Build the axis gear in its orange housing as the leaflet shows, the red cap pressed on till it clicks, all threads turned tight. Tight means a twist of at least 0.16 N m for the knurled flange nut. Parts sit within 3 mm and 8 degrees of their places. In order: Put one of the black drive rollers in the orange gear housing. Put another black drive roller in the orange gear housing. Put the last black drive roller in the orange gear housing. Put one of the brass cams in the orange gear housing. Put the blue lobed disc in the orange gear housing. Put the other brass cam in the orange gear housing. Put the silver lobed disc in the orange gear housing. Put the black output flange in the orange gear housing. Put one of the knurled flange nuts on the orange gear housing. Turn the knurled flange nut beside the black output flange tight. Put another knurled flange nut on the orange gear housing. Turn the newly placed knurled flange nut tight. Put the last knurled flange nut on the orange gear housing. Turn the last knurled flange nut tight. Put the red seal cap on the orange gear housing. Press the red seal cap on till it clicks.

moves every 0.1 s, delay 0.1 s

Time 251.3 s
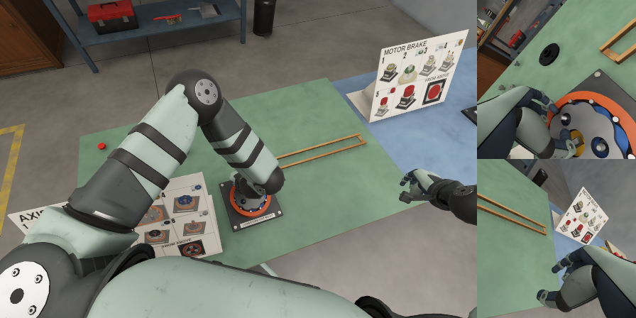C561 R612636303500600500537500593020t512516604i513562605m505536562r492534555e601522255 L505666319511599489549485414019t513484592i515442593m505462553r492464547e481563314 E512560

Lt500505499i499493499m500501505r500501504
Lt498506499i498491499m500502506r500501504
Li499493499m500501506r500501505
Lt499502499m500500505r500501504
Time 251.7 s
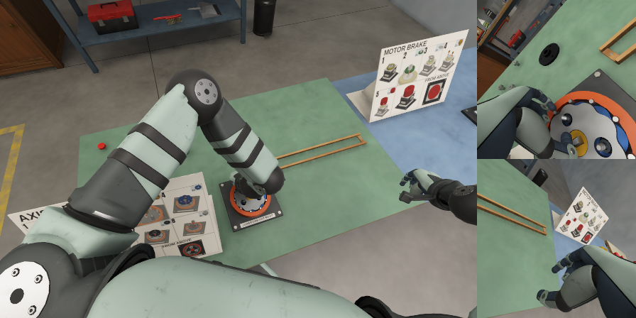C561 R612636303500600500537500593020t512516604i513562605m505536562r492534555e601522255 L505666319511599489549485414027t512489591i513435592m505464558r492465551e481563314 E512560

Lt501499499r500501504
hold
L499499499
L499498499
L499497499
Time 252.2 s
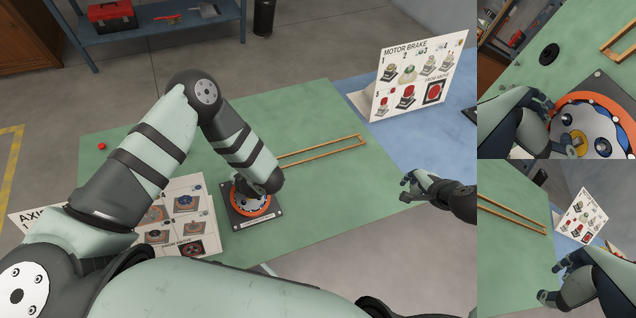C561 R612636303500600500537500593020t512516604i513562605m505536562r492534555e601522255 L505666319511599489549485414028t513489590i513432591m505464562r492466555e481563314 E512560

L498496499
L498495499
L499494499
L499494499
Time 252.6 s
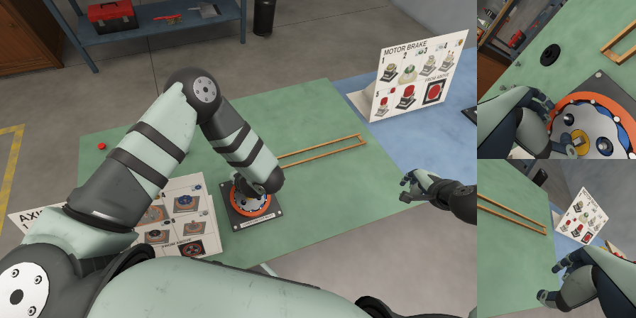C561 R612636303500600500537500593020t512516604i513562605m505536562r492534555e601522255 L505665319511599489549485414028t513489590i513432591m505464562r492466555e481561314 E512560

hold
L499498500
hold
hold
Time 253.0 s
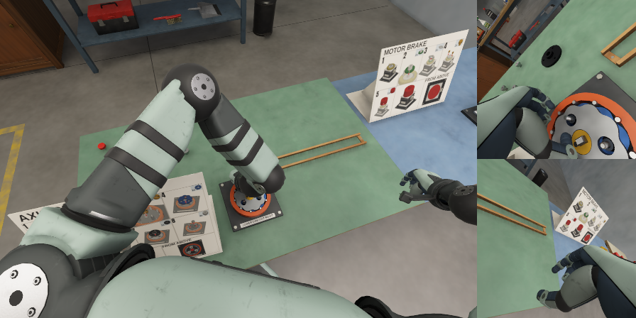C561 R612636303500600500537500593020t512516604i513562605m505536562r492534555e601522255 L505663320511599489549485414028t513489590i513432591m505464562r492466555e480560314 E512560

L500492498505500504500
L500483498509500508500e526490484
L501475497508501508500e526479480
L500473498506500506500
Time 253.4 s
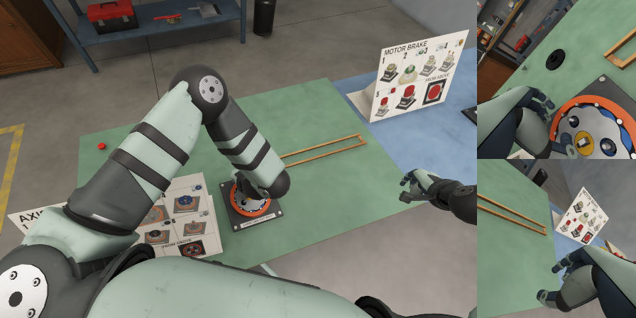C561 R612636303500600500537500593020t512516604i513562605m505536562r492534555e601522255 L505660319506600495549493413028t513489590i513432591m505464562r492466555e486558311 E512560

L498482499503500503500
L498494500501500501500
L498499500
hold
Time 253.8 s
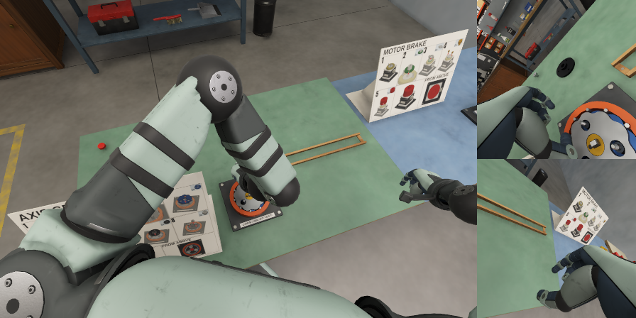C561 R612636303500600500537500593020t512516604i513562605m505536562r492534555e600522256 L505653320500600501549500413028t513489590i513432591m505464562r492466555e490552307 E512560

hold
Lt501502503i500498504m500500504
Lt503507510i501491511m499496519
Lt500514513i504484513m499476537
